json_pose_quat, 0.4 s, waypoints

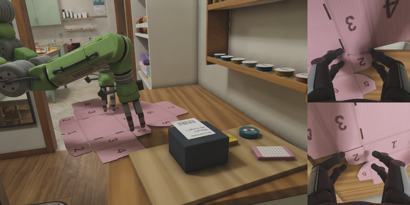R 616 -220 894, 14 20 -97, -9 98 19, 65, tips 19 -41 147, 18 41 147, -18 41 147, -18 -41 147. L 522 45 869, 0 0 -100, 0 100 0, 64, tips 18 34 146, 18 -46 147, -18 -46 147, -18 43 148. Base. Camera 580 -942 1193, 14 94 -32, 98 -16 -6
{"right": {"position": [0.616, -0.220, 0.894], "rotation": [0.076, -0.039, 0.991, 0.099], "gripper": 0.065, "thumb": [0.019, -0.041, 0.147], "index": [0.018, 0.041, 0.147], "middle": [-0.018, 0.041, 0.147], "ring": [-0.018, -0.041, 0.147]}, "left": {"position": [0.522, 0.045, 0.869], "rotation": [0.000, 0.002, 1.000, 0.002], "gripper": 0.064, "thumb": [0.018, 0.034, 0.146], "index": [0.018, -0.046, 0.147], "middle": [-0.018, -0.046, 0.147], "ring": [-0.018, 0.043, 0.148]}, "base": [0.000, 0.000, 0.000]}

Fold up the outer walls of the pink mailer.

{"right": {"position": [0.557, -0.278, 0.905], "rotation": [0.044, -0.089, 0.993, 0.058], "thumb": [0.019, -0.040, 0.147]}, "left": {"position": [0.521, 0.052, 0.909], "rotation": [0.001, 0.000, 1.000, 0.001], "gripper": 0.060, "thumb": [0.018, 0.038, 0.146], "index": [0.018, -0.041, 0.146], "middle": [-0.018, -0.041, 0.146], "ring": [-0.018, 0.041, 0.146]}}
